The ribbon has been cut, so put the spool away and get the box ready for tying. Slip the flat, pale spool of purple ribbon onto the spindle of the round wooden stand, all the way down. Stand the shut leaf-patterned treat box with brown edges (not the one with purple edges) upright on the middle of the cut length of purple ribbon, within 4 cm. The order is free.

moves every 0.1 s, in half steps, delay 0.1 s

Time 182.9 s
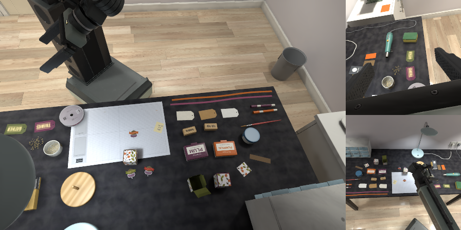C562 R408618359420555476471500596110e451581398

R500556500e496544499
R500556500e496544499
R500552500e498544498
R500548500e500544500
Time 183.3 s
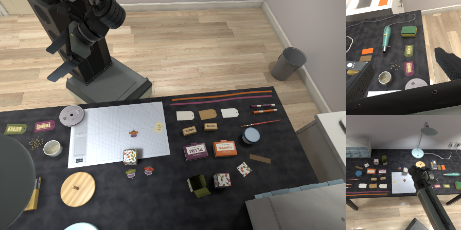C562 R408629359421557476471500596110e450591398

R500550500e500544500
R500550500e500544498
R500548500e500544498
R500548500e500544500
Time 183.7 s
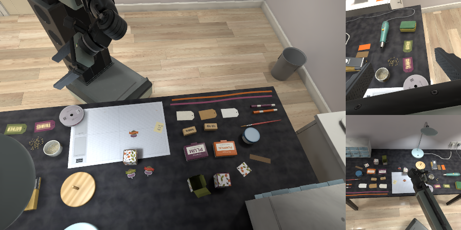C562 R408639359421557476471500596110e450601398

R500548500e500544498
R500550500e500544498
R500550500e500544498
R500550500e500544498
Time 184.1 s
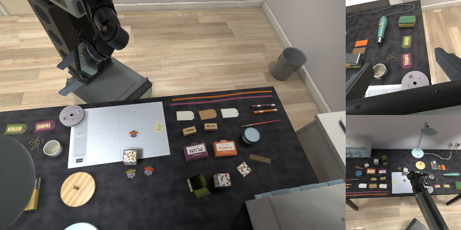C562 R408649359421557476471500596110e450611398

R500550500e500544498
R500550500e500544498
R500550500e500544498
R500550500e500544498
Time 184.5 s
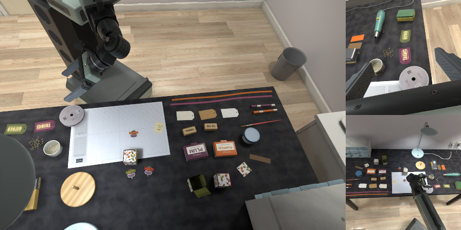C562 R408660359421557476471500596110e450621398

R500550500e500544498
R500548500e500544500
R500548500e502544500
R502550500e500544500
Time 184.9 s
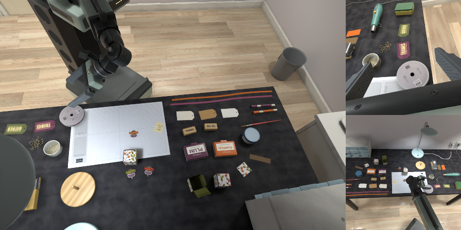C562 R408669359421557476471500596110e450631398

R502550500e500544498
R500550500e500544500
R498548500e500544500
R500548500e500544500
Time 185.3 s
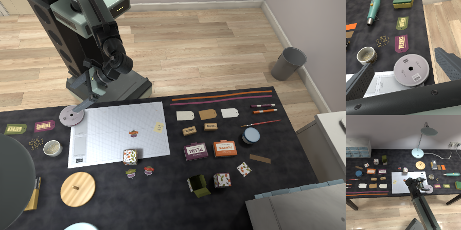C562 R408679359421557476471500596110e450641398

R500548500e500544500
R500550500e500544500
R500548500e500544500
R500542500e502544500
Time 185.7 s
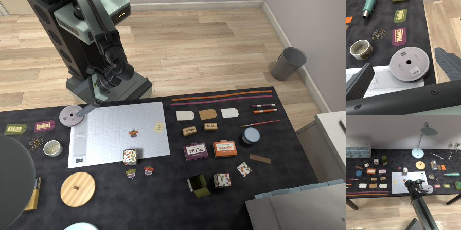C562 R408689359421557476471500596110e450651398

R500534500e504540501
R500526500e502530500
R500516500e500516500
R500508500e500508500
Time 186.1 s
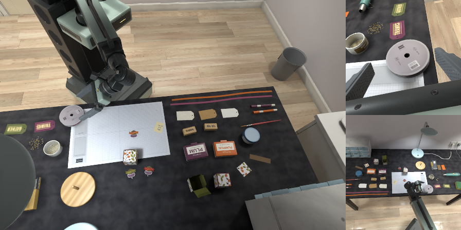C562 R408697359420555475471500596110e451660398

hold
hold
hold
R494510499501500496500
R487520498504500489500
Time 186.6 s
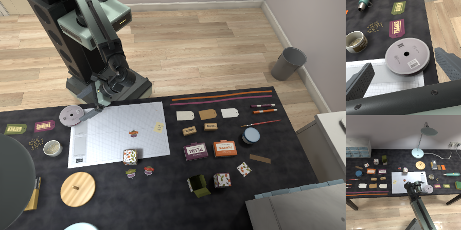C562 R408698359420555476471500596110e451661398

R481530497505500485500
R479534498507500482500
R477536498506500480500
R477534496505500481500
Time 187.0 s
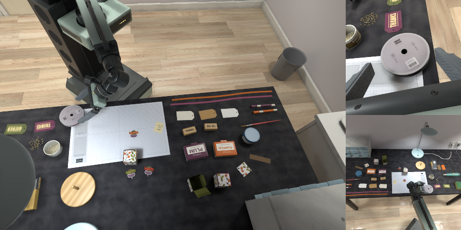C562 R404704359426564478471500596110e444661397

R473528495505500483500
R470520493504500487500
R472512493
R476506492501500496500
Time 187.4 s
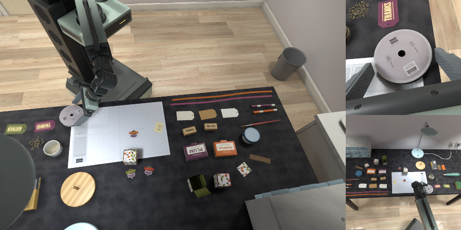C562 R398710358435573480471500596110e435661395

R478502494
R483500495
R491500498
R496500499
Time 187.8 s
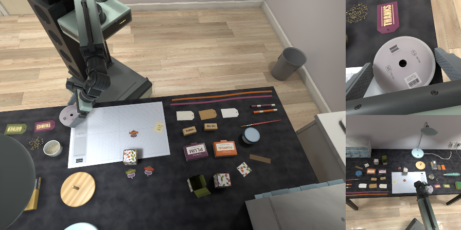C562 R394711356436574481471500596110e430661394

hold
R500500500500500500460
R500500500500500500460
R500500500500500500460
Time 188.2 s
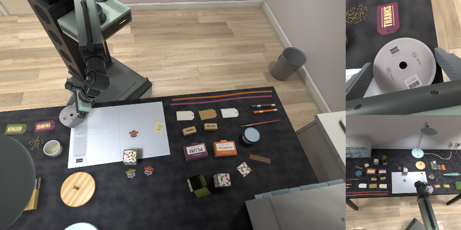C562 R393711356436575481471500596110e430661393

hold
R502500500500500500490
R500500500500500500490
R500500500500500500490
R500500500500500500490
hold
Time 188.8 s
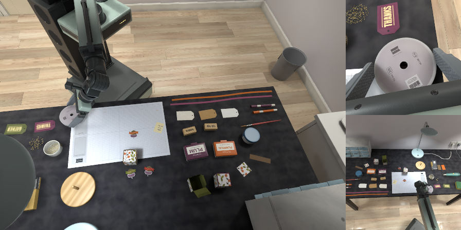C562 R393711356436575481471500596105e430661393

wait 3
R500494500
R500482500e500484500
R500468500e500468500
R500454500e502460502
R500444500e505456503
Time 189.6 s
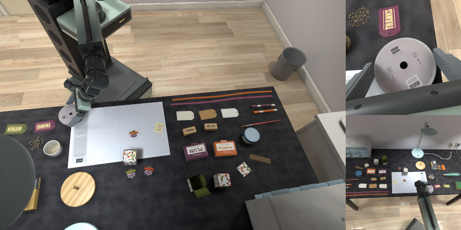C562 R393707356436574481471500596105e430657393

R500444500e505456503
R500448500e502456502
R500448500e500456502
R500454500e498456500
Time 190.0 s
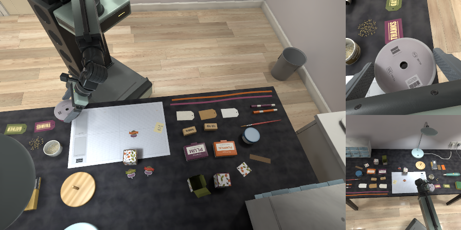C562 R393696356435573480471500596105e430647393

R500468500e494462499
hold
hold
hold
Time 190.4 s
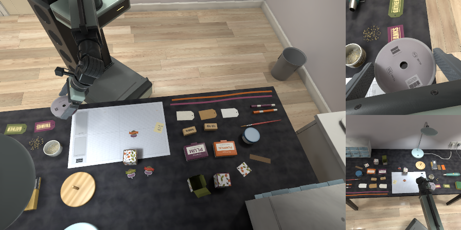C562 R393690356436575481471500596105e430640393

hold
hold
R511500473500490500500
R524500447500480500500
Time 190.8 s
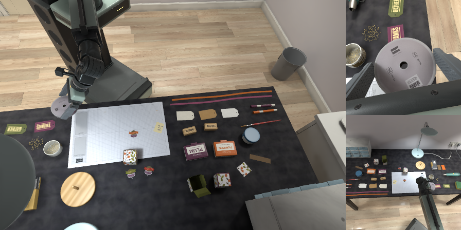C562 R394690356436575480470500595105e430640393

R536500424500472500500
R541500413498468500500
R543500406498466500500
R545500404498464500500
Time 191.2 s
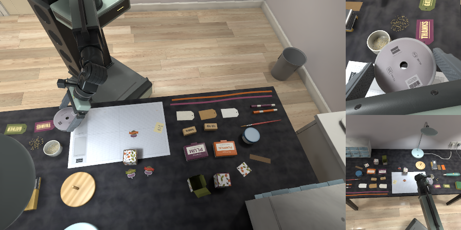C562 R401690339442575468451499587105e433640386

R547498404498462500500
R545498406498464498500
R546498408498464498500
R544498410500464498500
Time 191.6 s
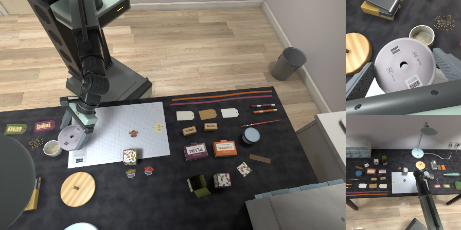C562 R411690318452574453430500571105e436640375

R541498417500468500500
R537498426498472500500
R531498439498476498500
R525498450498480498500
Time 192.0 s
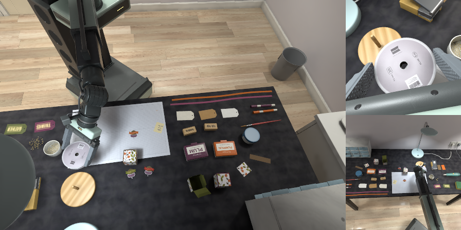C562 R419690301464574444416499554105e438640363

R515498473498488500500
hold
R500500500500498500500
hold
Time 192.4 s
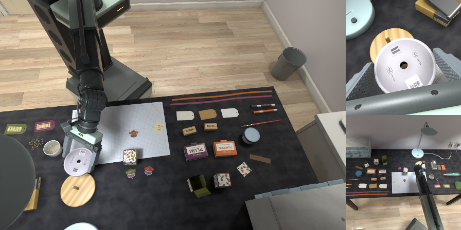C562 R422690296468574441412500548105e438640359

hold
R498498478
R493498454
R491500441
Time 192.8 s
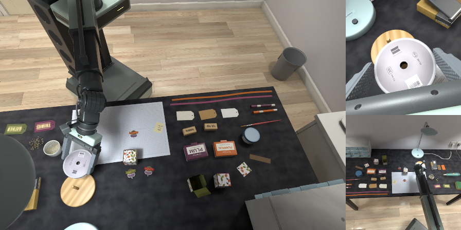C562 R421690292468574441412500547105e437640358

R490498437500500498500
R493498440
R495498450
R495498460
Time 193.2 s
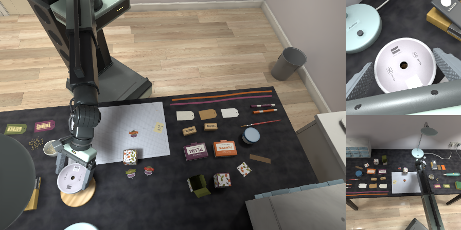C562 R420690279469575441412500548105e436640345

R494498469
R497498482
hold
hold
